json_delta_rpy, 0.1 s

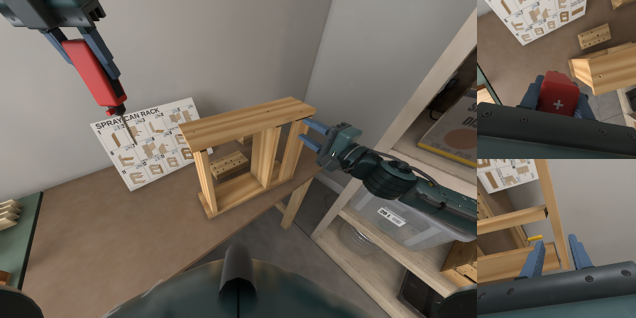R 498 -190 331, 87 49 0, 0 0 100, 40. L 447 262 492, 26 0 -97, 1 -100 0, 42. Base. Head 0 42. Camera 113 -1 569, 74 0 -67, 0 -100 0

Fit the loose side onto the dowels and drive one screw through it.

{"left": {"grip": 0.29}, "base": {"forward": 5.9, "left": -13.8, "turn_left": 0.0}}
